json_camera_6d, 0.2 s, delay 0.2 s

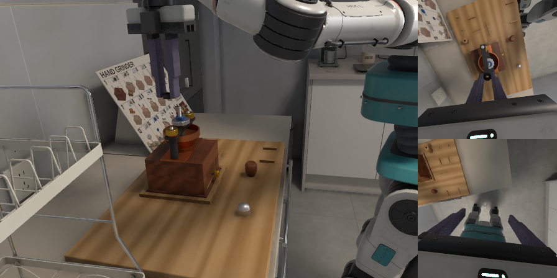R 305 -333 948, 5 92 38, 58 -34 74, 128. L -86 -100 684, 5 92 38, 90 12 -41, 22. Base. Camera 415, -5 -92 -38
{"right": {"position": [0.305, -0.333, 0.948], "rotation": [-0.811, -0.183, 0.556, 0.583, -0.336, 0.740], "gripper": 0.128}, "left": {"position": [-0.086, -0.100, 0.684], "rotation": [0.423, -0.364, 0.829, 0.904, 0.117, -0.410], "gripper": 0.022}, "base": [0.000, 0.000, 0.000]}

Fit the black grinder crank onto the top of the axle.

{"right": {"position": [0.305, -0.333, 0.948], "rotation": [-0.811, -0.183, 0.556, 0.583, -0.336, 0.740], "gripper": 0.128}, "left": {"position": [-0.086, -0.104, 0.690], "rotation": [0.263, -0.379, 0.887, 0.963, 0.053, -0.263], "gripper": 0.000}, "base": [0.000, 0.000, 0.000]}
